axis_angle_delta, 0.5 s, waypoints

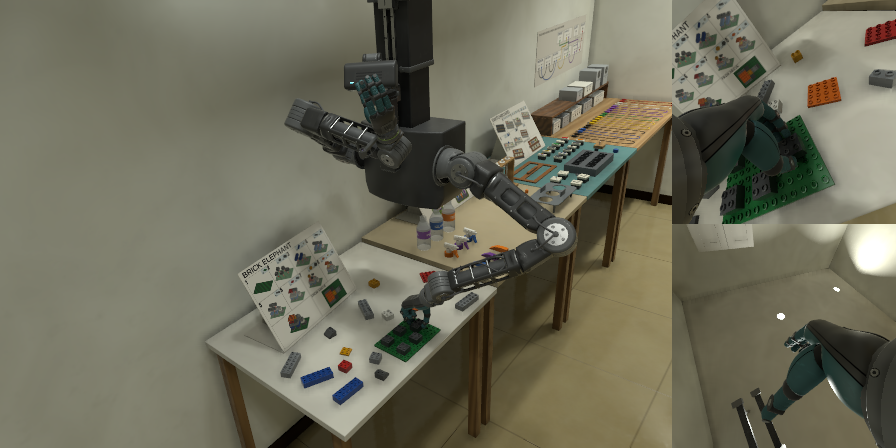R 396 159 1603, 11 -41 91, 63 73 25, 96, tips 15 -12 123, 21 106 124, 4 106 125, -13 107 122. L 238 178 791, -3 -1 -100, -2 100 -1, 31, tips 16 -23 124, 23 -69 125, 6 -70 125, -10 -43 56. Base. Camera 1350 999 1862, -62 -64 -44, -68 73 -11

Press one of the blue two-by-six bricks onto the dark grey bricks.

right position: 0.0 0.0 0.0; thumb: 0.0 0.0 0.0
left position: 5.7 0.1 3.3; rotation: 0.43 -0.67 -0.60 0.4; gripper: 5.3; thumb: 0.0 1.1 0.0; index: 0.0 -1.2 0.0; middle: 0.0 -1.1 0.0; ring: 0.0 0.3 0.9
base: 0.0 0.0 0.0
